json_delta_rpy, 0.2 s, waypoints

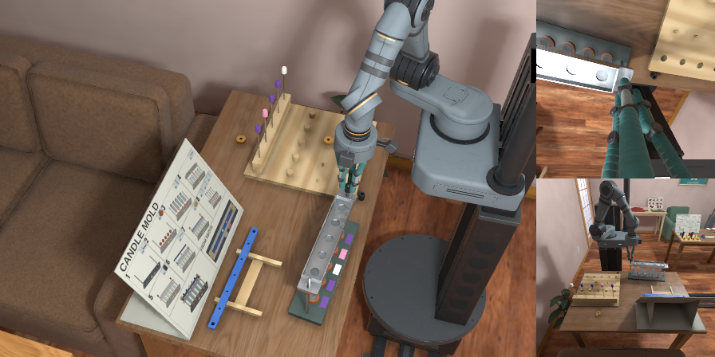R 308 195 195, 0 1 -100, 78 -63 0, 17. Base. Camera 241 1234 1498, 16 -60 -78, -97 -25 -1

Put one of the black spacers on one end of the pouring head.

{"arm": {"position": {"x": 0.0, "y": 0.0, "z": -4.9}, "grip": 0.06}, "base": {"forward": 0.1, "left": 0.0, "turn_left": 0.0}}
